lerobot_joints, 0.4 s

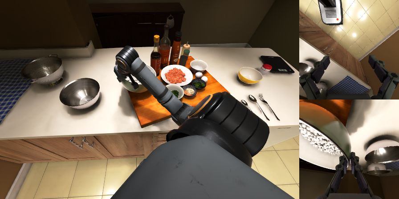R joints 15 27 121 19 -102 19, 542 -317 189, 53 -12 -84, 17 98 -4, 8. L joints 3 143 113 141 -75 14, 403 336 380, 0 0 -100, 0 100 0, 106. Torso joints 812. Camera 105 -57 639, 41 -45 -79, -74 -67 0
{"right_j1.pos": 15.4, "right_j2.pos": 26.5, "right_j3.pos": 120.7, "right_j4.pos": 18.7, "right_j5.pos": -102.4, "right_j6.pos": 19.3, "right_grip.pos": 8, "left_j1.pos": 3.1, "left_j2.pos": 142.5, "left_j3.pos": 113.3, "left_j4.pos": 140.8, "left_j5.pos": -74.7, "left_j6.pos": 14.5, "left_grip.pos": 100, "t1.pos": 812.1}

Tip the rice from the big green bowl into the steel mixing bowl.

{"right_j1.pos": 23.1, "right_j2.pos": 8.8, "right_j3.pos": 119.5, "right_j4.pos": 11.6, "right_j5.pos": -106.5, "right_j6.pos": 5.2, "right_grip.pos": 0, "left_j1.pos": 3.4, "left_j2.pos": 142.0, "left_j3.pos": 113.5, "left_j4.pos": 140.4, "left_j5.pos": -74.9, "left_j6.pos": 14.8, "left_grip.pos": 100, "t1.pos": 812.5}
